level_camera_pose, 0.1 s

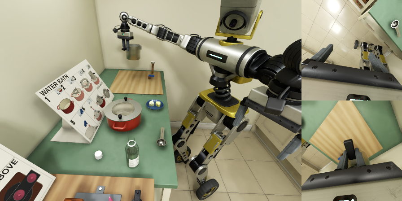R -178 251 1083, 0 100 0, -88 0 48, 22. L 293 269 253, 0 100 0, -42 0 91, 110. Base. Camera 530, 2 55 84, 100 -3 0
R456563521500600500412500548022 L573567313500600500458500591110 B500500500

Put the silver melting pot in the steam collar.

R457561511500600500428500569000
